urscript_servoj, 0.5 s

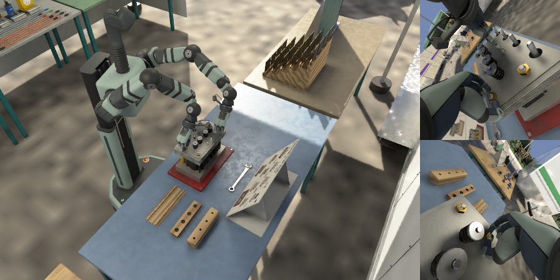R joints 135 -8 30 99 68 -46 89, 445 -193 195, 0 -1 -100, -28 -96 1, 6, tips 10 26 90, 16 51 92, 5 37 53, -9 36 47. L joints 115 0 29 59 -18 -53 -70, 568 -31 196, 1 0 -100, 13 99 0, 14, tips 14 -20 91, 14 -58 92, 6 -36 62, -8 -34 55. Torso joints 724. Base. Camera 907 -1174 1428, -22 64 -74, 95 31 -1
servoj([2.3582, -0.1340, 0.5211, 1.7340, 1.1817, -0.8023, 1.5512]) # right
rq_move(237) # right
set_thumb([0.010, 0.026, 0.090]) # right
set_index([0.016, 0.051, 0.092]) # right
set_middle([0.005, 0.037, 0.053]) # right
set_ring([-0.009, 0.036, 0.047]) # right
servoj([2.0047, 0.0001, 0.5071, 1.0329, -0.3216, -0.9325, -1.2272]) # left
rq_move(209) # left
set_thumb([0.014, -0.020, 0.091]) # left
set_index([0.014, -0.058, 0.092]) # left
set_middle([0.006, -0.036, 0.062]) # left
set_ring([-0.008, -0.034, 0.055]) # left
set_torso([0.724])
set_base([0.000, 0.000, 0.0000])

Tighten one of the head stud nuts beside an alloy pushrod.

servoj([2.3573, -0.1347, 0.5233, 1.7340, 1.1815, -0.8066, 1.5531]) # right
rq_move(228) # right
set_thumb([0.009, 0.024, 0.090]) # right
set_index([0.015, 0.053, 0.092]) # right
set_middle([0.005, 0.038, 0.053]) # right
set_thumb([0.015, -0.020, 0.091]) # left
set_index([0.014, -0.059, 0.092]) # left
set_base([0.000, 0.000, 0.0004])
